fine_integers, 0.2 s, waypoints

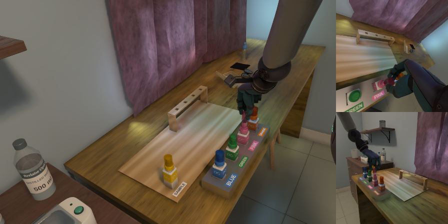R 400 -42 159, -1 0 -100, 67 -74 0, 17, tips 15 30 124, 24 62 125, 6 63 126, -11 43 56, -22 42 51. Base. Camera 157 647 635, 54 -65 -54, -81 -59 -9
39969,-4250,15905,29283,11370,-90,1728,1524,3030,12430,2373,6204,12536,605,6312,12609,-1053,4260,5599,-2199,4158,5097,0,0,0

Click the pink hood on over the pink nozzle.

40142,-4193,15161,29278,11375,-85,276,1555,4265,12065,2285,5702,12397,567,5605,12365,-1075,4283,5576,-2153,4158,5088,10,-4,0
